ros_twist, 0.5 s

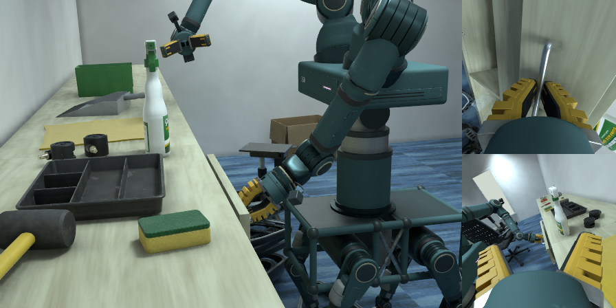R 538 -112 399, 6 100 -7, 97 -7 -21, 87. L 472 372 61, 83 2 -55, 55 0 83, 6. Camera 687 1496 485, -16 -96 -25, -98 17 -4

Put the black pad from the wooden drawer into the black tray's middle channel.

right_twist: {linear: {x: 0.000, y: 0.000, z: 0.000}, angular: {x: 0.00, y: 0.00, z: 0.00}}
right_gripper: {position: 0.087}
left_twist: {linear: {x: -0.226, y: 0.000, z: 0.000}, angular: {x: 0.00, y: 0.00, z: 0.00}}
left_gripper: {position: 0.000}
